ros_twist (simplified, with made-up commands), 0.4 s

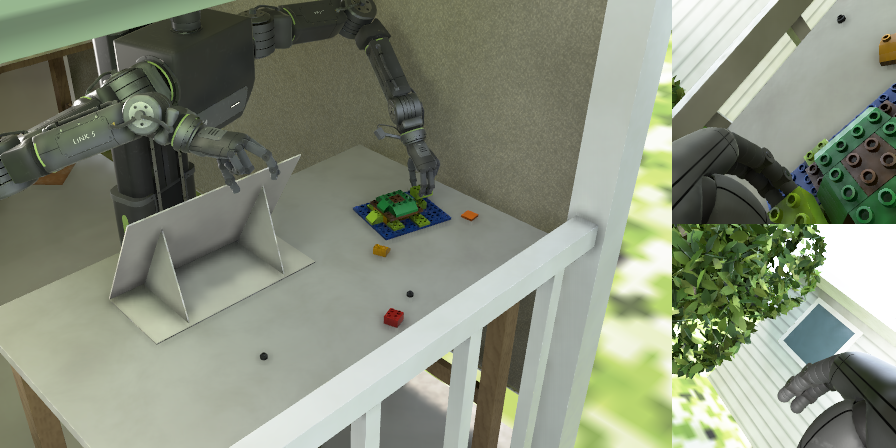R 468 -341 415, 48 13 -87, 84 22 50, 69, tips 13 -1 104, 20 80 105, 5 80 105, -8 34 55, -18 33 50. L 472 322 61, 1 -1 -100, -87 50 -1, 26, tips 13 -20 104, 20 -58 105, 6 -59 105, -8 -35 47, -18 -35 43. Base. Camera 1177 -1262 1077, -43 72 -55, 86 51 0

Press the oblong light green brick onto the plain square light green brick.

right_twist: {linear: {x: -0.001, y: 0.000, z: 0.000}, angular: {x: 0.00, y: 0.00, z: 0.00}}
right_gripper: {position: 0.069}
right_thumb: {thumb_x: 0.000, thumb_y: 0.000, thumb_z: 0.000}
right_index: {index_x: 0.000, index_y: 0.000, index_z: 0.000}
right_middle: {middle_x: 0.000, middle_y: 0.000, middle_z: 0.000}
right_ring: {ring_x: 0.000, ring_y: 0.000, ring_z: 0.000}
right_little: {little_x: 0.000, little_y: 0.000, little_z: 0.000}
left_twist: {linear: {x: -0.001, y: -0.003, z: -0.019}, angular: {x: 0.00, y: 0.00, z: 0.00}}
left_gripper: {position: 0.011}
left_thumb: {thumb_x: 0.000, thumb_y: 0.000, thumb_z: 0.000}
left_index: {index_x: 0.000, index_y: 0.000, index_z: 0.000}
left_middle: {middle_x: 0.000, middle_y: 0.000, middle_z: 0.000}
left_ring: {ring_x: 0.000, ring_y: 0.000, ring_z: 0.000}
left_little: {little_x: 0.000, little_y: 0.000, little_z: 0.000}
cmd_vel: {linear: {x: 0.000, y: 0.000}, angular: {z: 0.000}}
